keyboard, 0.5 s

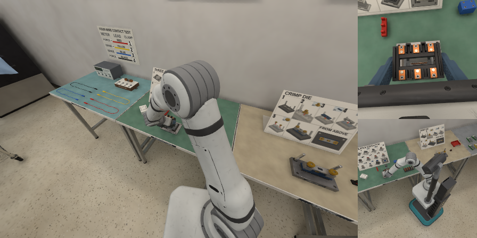R -69 578 545, 29 73 62, 91 0 -42, 80. Base. Head 9 46. Camera 687, 0 72 69, 100 0 0

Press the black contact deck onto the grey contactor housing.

> d3 f5 w9 x9
